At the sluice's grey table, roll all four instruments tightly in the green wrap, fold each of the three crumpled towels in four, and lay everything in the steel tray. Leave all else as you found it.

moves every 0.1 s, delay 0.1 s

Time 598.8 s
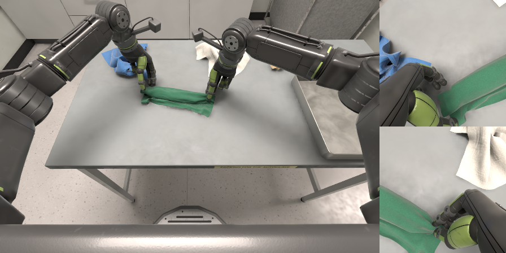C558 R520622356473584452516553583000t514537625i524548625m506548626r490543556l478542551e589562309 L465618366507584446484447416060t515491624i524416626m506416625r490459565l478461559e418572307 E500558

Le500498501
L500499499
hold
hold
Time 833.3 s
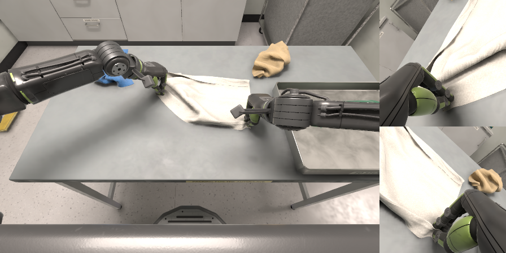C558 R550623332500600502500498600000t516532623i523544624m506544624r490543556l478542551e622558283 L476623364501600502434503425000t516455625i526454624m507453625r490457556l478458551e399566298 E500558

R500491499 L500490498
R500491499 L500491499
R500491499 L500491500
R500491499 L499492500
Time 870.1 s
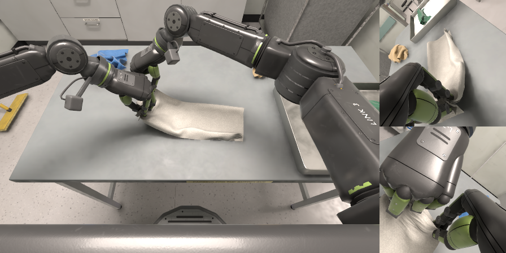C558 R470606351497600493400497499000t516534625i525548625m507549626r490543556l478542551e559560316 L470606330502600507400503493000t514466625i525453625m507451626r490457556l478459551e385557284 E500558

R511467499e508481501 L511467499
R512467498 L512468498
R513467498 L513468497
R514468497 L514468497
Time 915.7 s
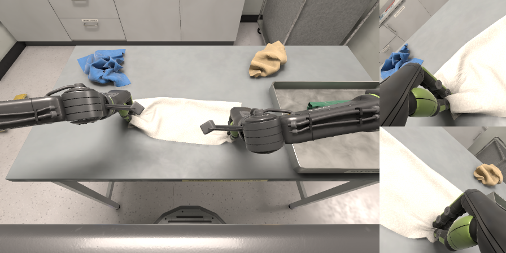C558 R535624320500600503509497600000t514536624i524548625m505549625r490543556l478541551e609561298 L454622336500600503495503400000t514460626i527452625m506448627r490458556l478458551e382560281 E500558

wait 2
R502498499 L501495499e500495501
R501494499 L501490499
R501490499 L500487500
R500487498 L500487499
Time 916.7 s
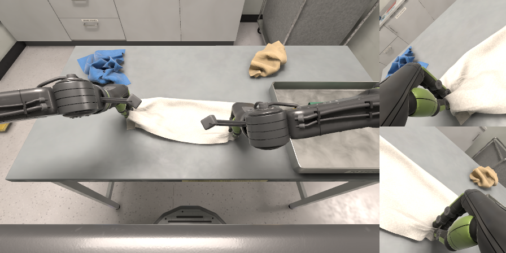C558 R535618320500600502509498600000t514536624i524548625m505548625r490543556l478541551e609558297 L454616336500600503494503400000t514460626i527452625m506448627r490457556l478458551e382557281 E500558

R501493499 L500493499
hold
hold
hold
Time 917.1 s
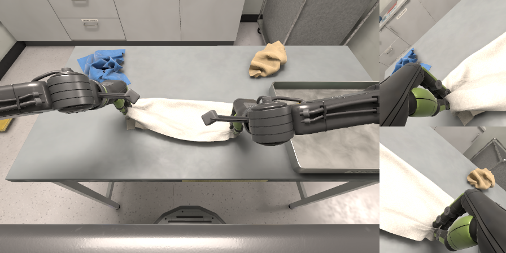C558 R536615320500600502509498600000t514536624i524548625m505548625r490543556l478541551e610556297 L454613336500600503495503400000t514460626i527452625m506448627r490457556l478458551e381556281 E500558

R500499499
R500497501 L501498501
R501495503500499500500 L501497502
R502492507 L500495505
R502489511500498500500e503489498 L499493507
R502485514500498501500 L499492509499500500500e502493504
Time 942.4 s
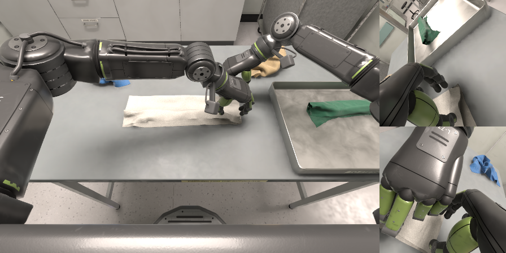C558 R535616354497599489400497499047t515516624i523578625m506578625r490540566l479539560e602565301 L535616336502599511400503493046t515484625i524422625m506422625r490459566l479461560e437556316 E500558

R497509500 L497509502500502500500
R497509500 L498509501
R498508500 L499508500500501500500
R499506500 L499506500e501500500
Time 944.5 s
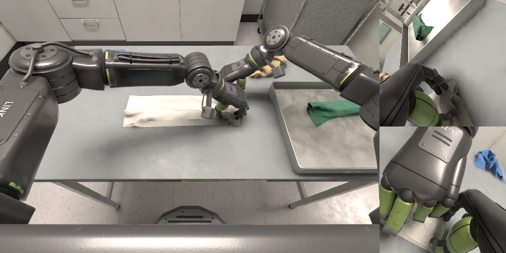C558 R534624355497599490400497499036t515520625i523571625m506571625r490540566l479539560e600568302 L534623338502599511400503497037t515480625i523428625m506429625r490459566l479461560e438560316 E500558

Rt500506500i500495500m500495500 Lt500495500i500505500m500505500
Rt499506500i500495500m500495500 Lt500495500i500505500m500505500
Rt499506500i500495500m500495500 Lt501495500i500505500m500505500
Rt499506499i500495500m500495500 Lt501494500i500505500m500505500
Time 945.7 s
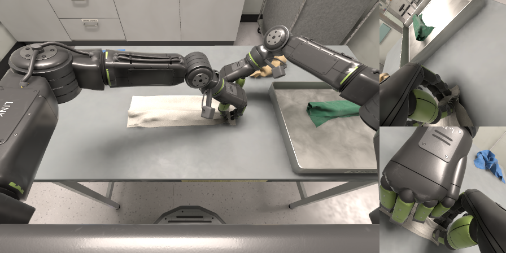C558 R534624355497599489400497499004t516535625i524554626m506554626r490540566l479539560e600568302 L534623338503599511400503497008t515468626i524443626m506446626r490459566l479461560e438560316 E500558

Rt500505499i500495499m500497499 Lm500506499
Rt501517495i498492497m499492496r500500499l500500499 Lt501489497i499504499m500504498
Rt502527490i496488495m499487493r500500497l501500497 Lt502477493i498508497m499509495r500500498l500500498
Rt503534485i495484493m498484491 Lt504468487i496513494m498513492r500500497l501500497
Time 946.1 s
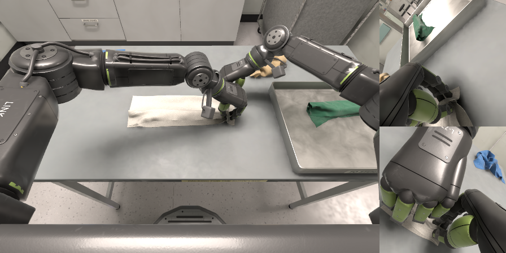C558 R534624355497599489400497499002t516535626i525551626m506552627r490540565l479539559e600568302 L534623338503599511400503496005t514467626i524446626m507447627r490459566l479461560e438560316 E500558

Rr500500497l501501497 Lt504467486i496514494m498516491
Rr500500497l501500497 Lr500500497l501499497
Rt503534485i501483493 Lr500500497
Rr500500497l500500498 Ll500500498
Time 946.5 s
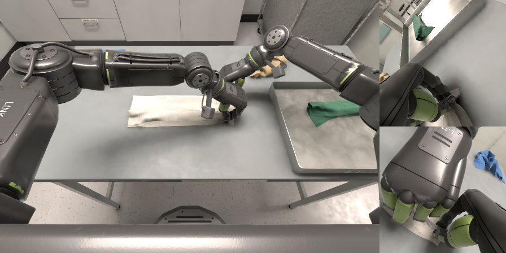C558 R534624355497599489400497499000t515535626i517551626m508551626r490540561l479539555e600568302 L534623338503599511400503497001t514463625i522447626m507447626r490459562l479460556e438560316 E500558

Rr500500497l500500498 Lr500500497l500500498
Rl500500498 Ll500500498
Rm496484491r500501498l500501498 Lr500500497l500499498
Ri495485493 Ll500499498
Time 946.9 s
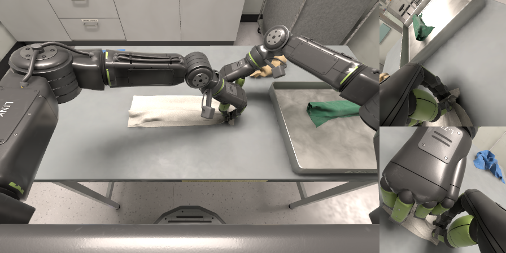C558 R534624355497599489400497499000t517535626i524550625m509551626r491540558l479539553e600568302 L534623338503599511400503497001t515463625i522447626m507447626r491460559l479460554e438560316 E500558

Rr499501499 Lr499499498
Rr499501499l500501499 Ll500499498
Rt502535484
Ri494487494r500501499l500501499 Lr500499499
Rr500501499
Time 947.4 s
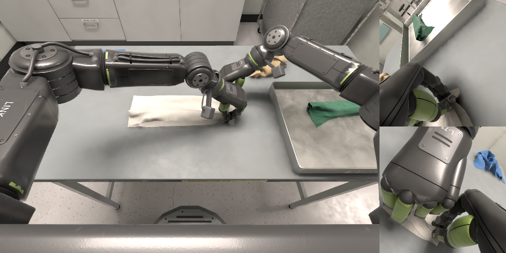C558 R534623355497599489400497499000t517535626i525548625m507551626r490541557l478541551e600568302 L534623338503599511400503497001t515463625i522447626m507447626r490459557l478459551e438560316 E500558

Rr500502499 Lr500498499
hold
Ri498485494
hold
hold
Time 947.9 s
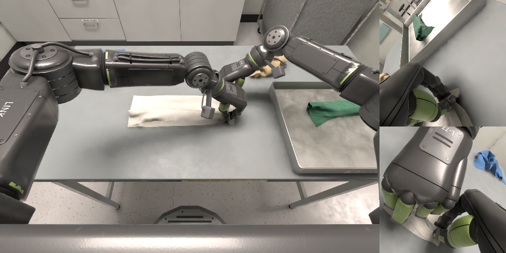C558 R534624355497599489400497499000t516535626i522549625m507551626r490543556l478542551e600568302 L534623338503599511400503497001t515463625i522447626m507447626r490457556l478458551e438560316 E500558

Ri493487494
R501500499 L498501499
R501496499 L498497499
R500492499 L499493498
R500489499 L499489498
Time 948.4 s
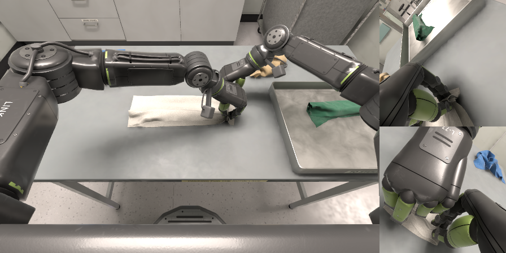C558 R534623355497599489400497499000t517535626i527548625m507551627r490543556l478542551e600568302 L534622338502599510400503497001t515463625i522447626m507447626r490457556l478458551e437560316 E500558

R500488499 L499488498
R499488499 L499489498
R499488499 L499489499
R499489499 L499489499
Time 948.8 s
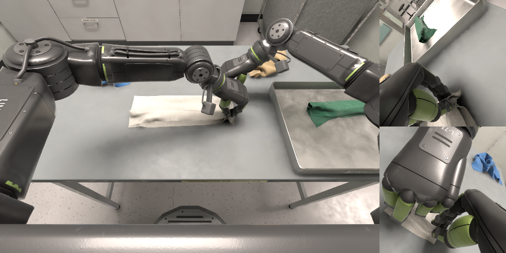C558 R534619355497599489400497499000t517535626i527548625m507551626r490543556l478542551e601566301 L534618338502599510400503497001t515463625i522447626m507447626r490457556l478458551e437557316 E500558

R499491499 L499491499
hold
hold
hold
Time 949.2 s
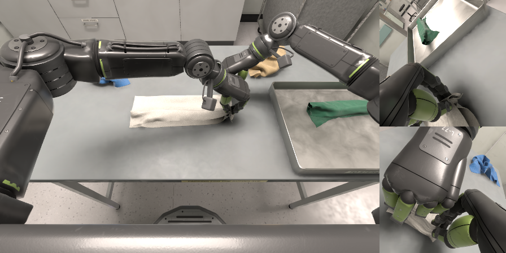C558 R534616355497599489400497499000t517535626i527548625m507551626r490543556l478542551e601565301 L534615338502599510400503497001t515463625i522447626m507447626r490457556l478458551e437556316 E500558

R499495499 L498495499
R498490499 L498491498
R497483499 L496484498
R495477499 L495477499e495485500
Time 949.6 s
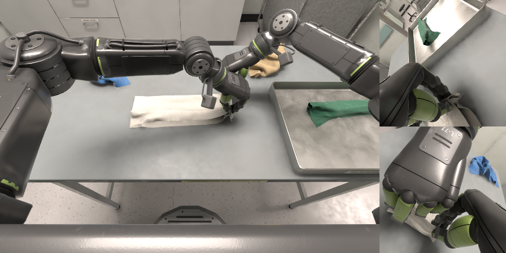C558 R534613355497599489400497499000t517535626i527548625m507551626r490543556l478542551e601564301 L534613337502599510400503497001t515463625i522447626m507447626r490457556l478458551e436555316 E500558

R494471499e499485503 L494472499
R494468499 L494469498
R494466499 L494467498
R493466498 L493467498
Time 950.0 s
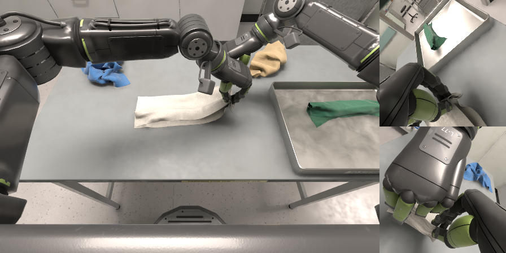C558 R532601355497599490400497499000t517535626i527548625m507551626r490543556l478542551e601559303 L531601338503599511400503496001t515463625i522447626m507447626r490457556l478458551e434548316 E500558

R493466497 L493466497
R493466496500499500500 L493466496
R493466495e496482504 L493467495
R493466495 L492467495
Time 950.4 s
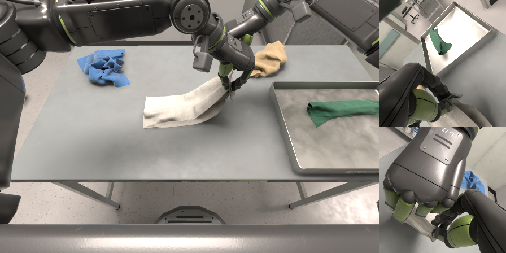C558 R529586354497599490400497498000t517535626i527548625m507551626r490543556l478542551e600553304 L529586337503599511400503496001t515463625i522447626m507447626r490457556l478458551e431541315 E500558

R492466495 L492466494
R492466495 L493466494e496482496
R493467494 L493467495e495482495
R493466494 L493467495e496483495
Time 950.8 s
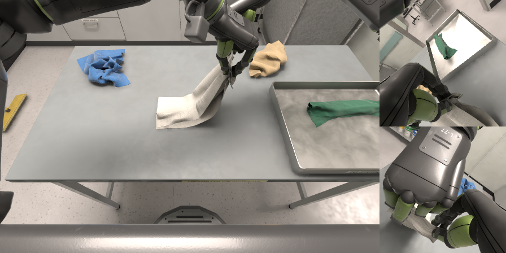C558 R527572352497599490400497499000t517535626i527548625m507551626r490543556l478542551e598545305 L526572335503599511400503496001t515463625i522447626m507447626r490457556l478458551e429534313 E500558

R493466494 L493467494
R493466494 L493466494
R495467494 L494467494
R496466493 L496466494
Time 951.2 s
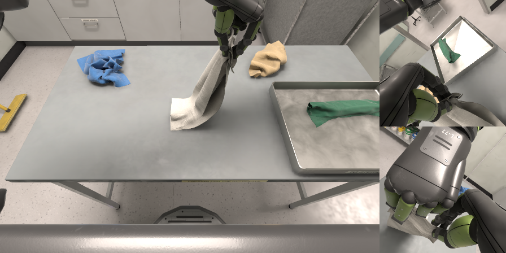C558 R524559351497599490400497499000t517535626i527548625m507551626r490543556l478542551e595538306 L524559333503599510400503496001t515463625i522447626m507447626r490457556l478458551e427527311 E500558

R497466493 L498466493
R498466492e493482499 L499466492
R499466492e493480498 L499467492
R500467492e492481498 L499467493
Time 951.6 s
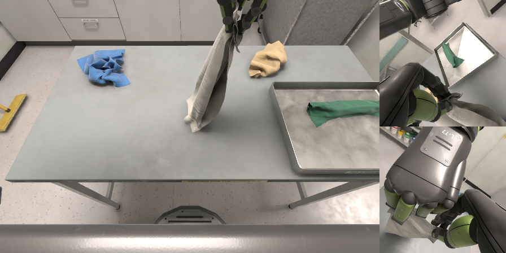C558 R523543348497599490400497499000t517535626i527548625m507551626r490543556l478542551e592531306 L523543330503599510400503496001t515463625i522447626m507447626r490457556l478458551e428521309 E500558

R499467493e490482498 L499467493
R499467493 L499467492
R499471493 L499470493e507483493
R499475493 L499475494
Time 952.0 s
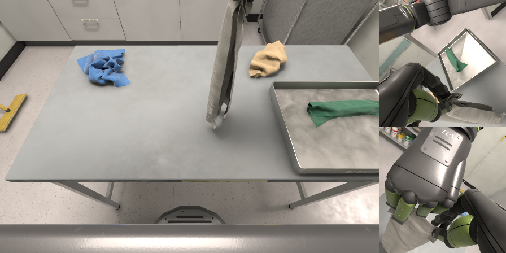C558 R523531346497599490400497499000t517535626i527548625m507551626r490543556l478542551e589522305 L523531328503599510400503496001t515463625i522447626m507447626r490457556l478458551e431514307 E500558

R500481495 L500483496
R499489497 L500489497
R499495498 L499494498
hold
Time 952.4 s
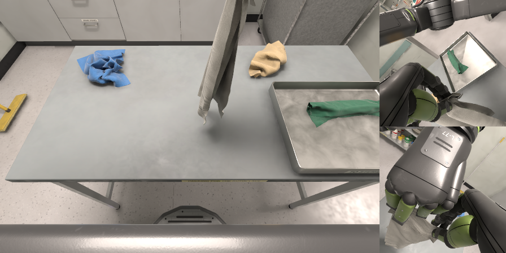C558 R523523344498599490400497499000t517535626i527548625m507551626r490543556l478542551e586518305 L523523326503599510400503496001t515463625i522447626m507447626r490457556l478458551e433509305 E500558

hold
hold
B499496500
B498489500
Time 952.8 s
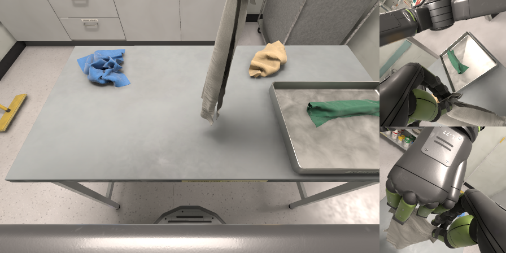C558 R523523344498599490400498499000t517535626i527548625m507551626r490543556l478542551e586518304 L523522326503599510400503496001t515463625i522447626m507447626r490457556l478458551e433509304 E500558

B496480500
B495473500
R506499498500500501500 B493466501
B492459501
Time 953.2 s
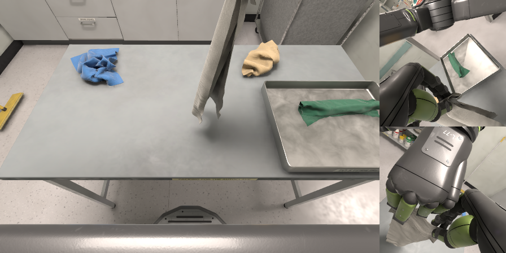C558 R524522344498599490400498499000t517535626i527548625m507551626r490543556l478542551e585518304 L523522326503599510400503496001t515463625i522447626m507447626r490457556l478458551e433509305 E500558

B491453500
B490449500
R501499499 B489445501
B489441501
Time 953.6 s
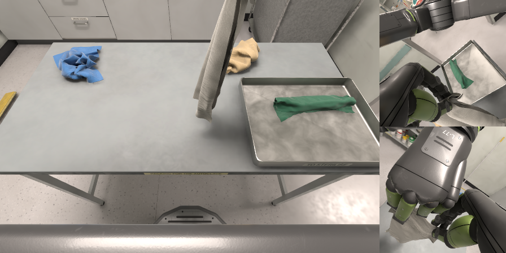C558 R523523344497599489400497499000t517535626i527548625m507551626r490543556l478542551e584518305 L523522326503599510400503496001t515463625i522447626m507447626r490457556l478458551e431509305 E500558

B488439500
B488437500
B488437501
B488438501
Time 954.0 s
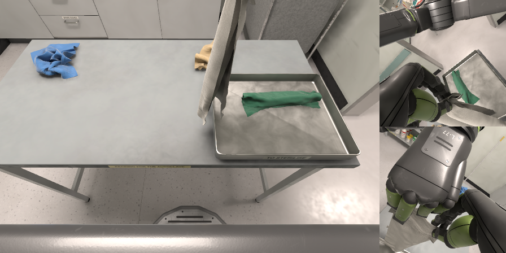C558 R523522344497599490400497499000t517535626i527548625m507551626r490543556l478542551e583518305 L523522326503599510400503496001t515463625i522447626m507447626r490457556l478458551e430509305 E500558

B488441500
B489443500
B490447501
B491452501
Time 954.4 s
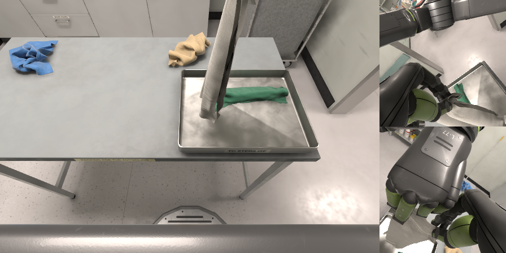C558 R523522344497599490400497499000t517535626i527548625m507551626r490543556l478542551e583518305 L522522326503599510400503496001t515463625i522447626m507447626r490457556l478458551e430509305 E500558

B492458500
L497499499 B493464500
B494471501
B495478501
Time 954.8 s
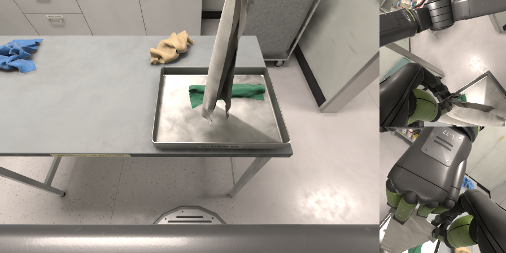C558 R523523344497599489400497499000t517535626i527548625m507551626r490543556l478542551e583518305 L522523326502599510400503496001t515463625i522447626m507447626r490457556l478458551e431509305 E500558

B497485500
hold
hold
hold
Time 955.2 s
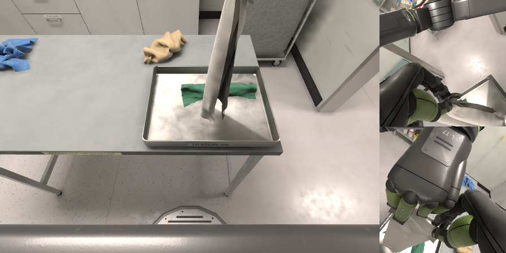C558 R523523344497599490400497499000t517535626i527548625m507551626r490543556l478542551e585518305 L522522326502599510400503496001t515463625i522447626m507447626r490457556l478458551e432509305 E500558

hold
hold
hold
hold
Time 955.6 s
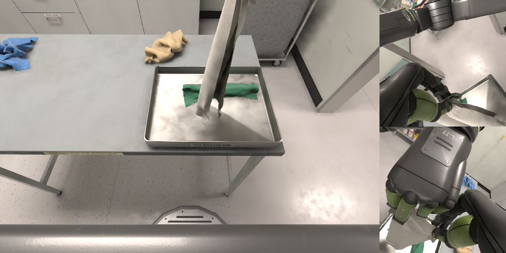C558 R523522344497599489400497499000t517535626i527548625m507551626r490543556l478542551e586518304 L523522326503599510400503496001t515463625i522447626m507447626r490457556l478458551e434509304 E500558

hold
hold
hold
hold
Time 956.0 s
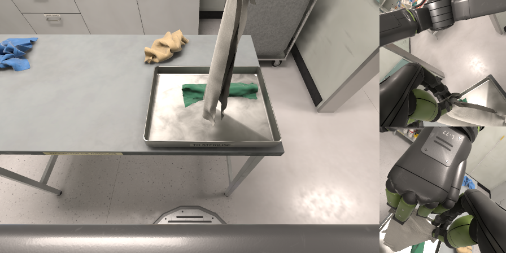C558 R523523344497599489400497499000t517535626i527548625m507551626r490543556l478542551e586518304 L523522326503599510400503496001t515463625i522447626m507447626r490457556l478458551e434509304 E500558

hold
hold
hold
hold
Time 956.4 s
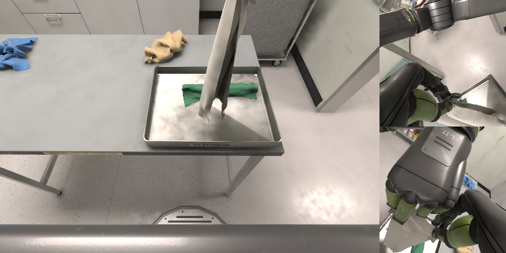C558 R523523344497599489400497499000t517535626i527548625m507551626r490543556l478542551e586518304 L523522326503599510400503496001t515463625i522447626m507447626r490457556l478458551e433509304 E500558

hold
hold
hold
hold
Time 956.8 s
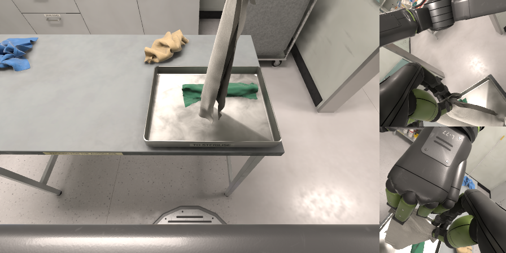C558 R523523344497599489400497499000t517535626i527548625m507551626r490543556l478542551e586518304 L523522326503599510400503496001t515463625i522447626m507447626r490457556l478458551e433509304 E500558

hold
hold
hold
hold
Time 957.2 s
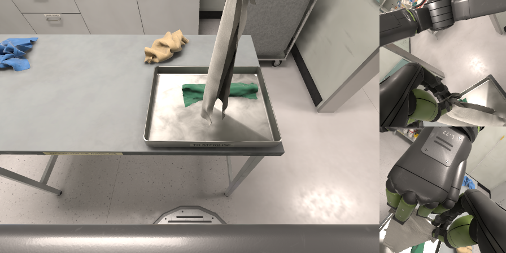C558 R523523344497599489400497499000t517535626i527548625m507551626r490543556l478542551e586518304 L523522326503599510400503496001t515463625i522447626m507447626r490457556l478458551e433509304 E500558

hold
hold
hold
hold
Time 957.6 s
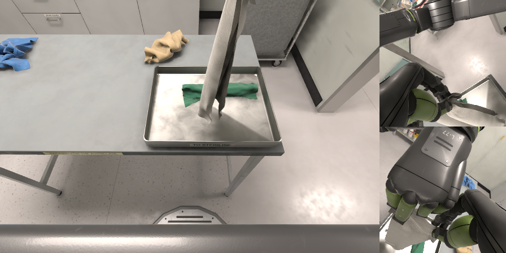C558 R523523344497599489400497499000t517535626i527548625m507551626r490543556l478542551e586518304 L523522326503599510400503496001t515463625i522447626m507447626r490457556l478458551e433509304 E500558

hold
hold
hold
hold
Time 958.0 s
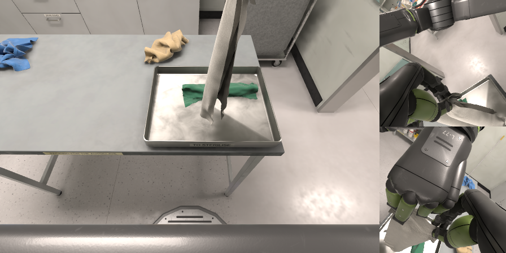C558 R523523344497599489400497499000t517535626i527548625m507551626r490543556l478542551e586518304 L523522326503599510400503496001t515463625i522447626m507447626r490457556l478458551e433509304 E500558

hold
hold
hold
hold
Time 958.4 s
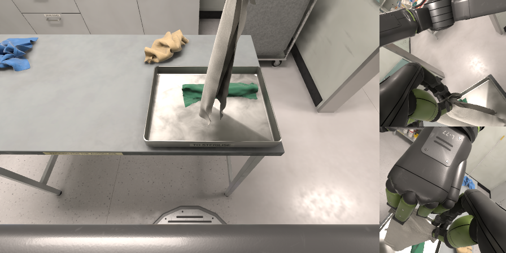C558 R523523344497599489400497499000t517535626i527548625m507551626r490543556l478542551e586518304 L523522326503599510400503496001t515463625i522447626m507447626r490457556l478458551e433509304 E500558

hold
hold
hold
hold
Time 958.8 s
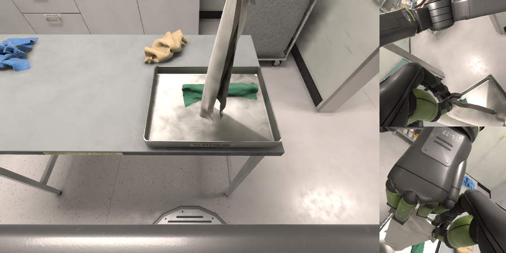C558 R523523344497599489400497499000t517535626i527548625m507551626r490543556l478542551e586518304 L523522326503599510400503496001t515463625i522447626m507447626r490457556l478458551e433509304 E500558

hold
hold
hold
hold
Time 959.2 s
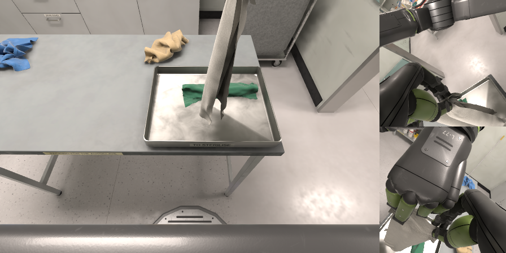C558 R523523344497599489400497499000t517535626i527548625m507551626r490543556l478542551e586518304 L523522326503599510400503496001t515463625i522447626m507447626r490457556l478458551e433509304 E500558

hold
hold
hold
R501501499 L501501499
R503503499 L503503499
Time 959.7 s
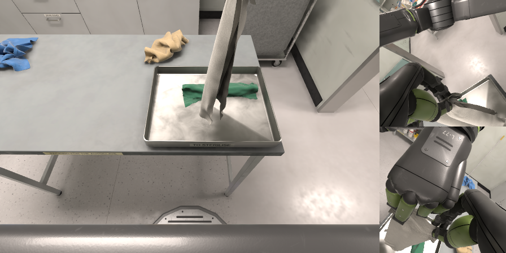C558 R523523344497599489400497499000t517535626i527548625m507551626r490543556l478542551e586518304 L523522326503599510400503496001t515463625i522447626m507447626r490457556l478458551e433509304 E500558

R506507499 L506507499
R508510500 L508510500
R511513501 L510514500500501500500
R512515501 L512516500
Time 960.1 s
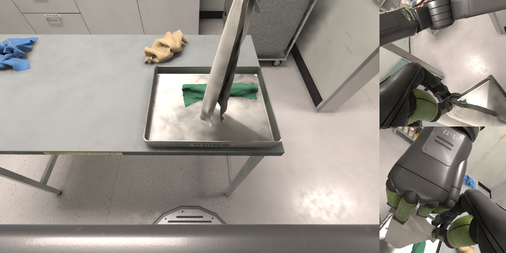C558 R527527344497599490400497499000t517535626i527548625m507551626r490543556l478542551e589521304 L526526327503599510400503496001t515463625i522447626m507447626r490457556l478458551e435510306 E500558

R512516500 L512516500
R512516500 L512516500
R510517500 L510517499
R508517500 L508517499
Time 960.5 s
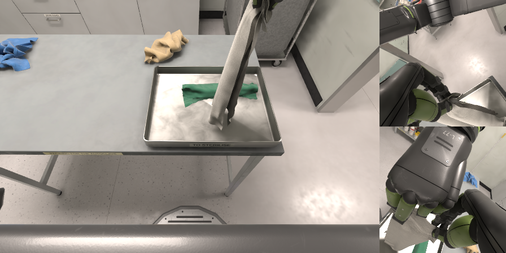C558 R532534345497599490400497499000t517535626i527548625m507551626r490543556l478542551e595526303 L531534327503599510400503497001t515463625i522447626m507447626r490457556l478458551e438513308 E500558

R504516499 L504517499e500506503
R499515499 L499515499e496505502
R492513499 L492513499
R487511499 L486511499
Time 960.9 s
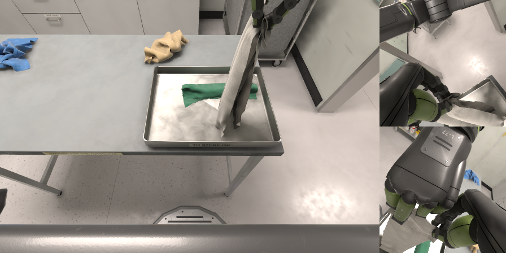C558 R533542345497599489400497499000t517535626i527548625m507551626r490543556l478542551e598531303 L533542327503599510400503497001t515463625i522447626m507447626r490457556l478458551e438516309 E500558

R482509499e495501503 L482509499
R479507499 L479507499
R478505499 L478506498
R478505499 L478504498
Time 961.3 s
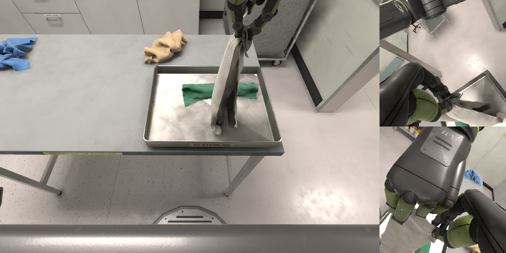C558 R526546345497599489400497499000t517535626i527548625m507551626r490543556l478542551e597532304 L525546327503599510400503497001t515463625i522447626m507447626r490457556l478458551e431519309 E500558

R478505499 L478504499
R479505499500501500500 L478505499e480504495
R479505499 L479506499
R479506499 L479506499
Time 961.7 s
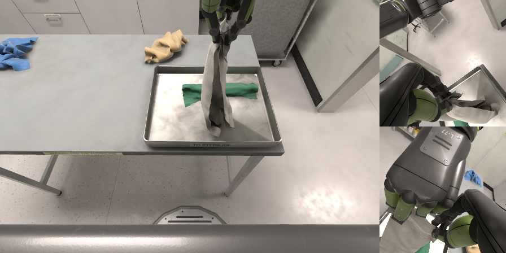C558 R517548345497599489400497499000t517535626i527548625m507551626r490543556l478542551e592532307 L516548327503599510400503497001t515463625i522447626m507447626r490457556l478458551e422522308 E500558

R479508499 L480508499
R480508500 L480509499
R480508499 L480509499
R481509499e490501504 L480509499
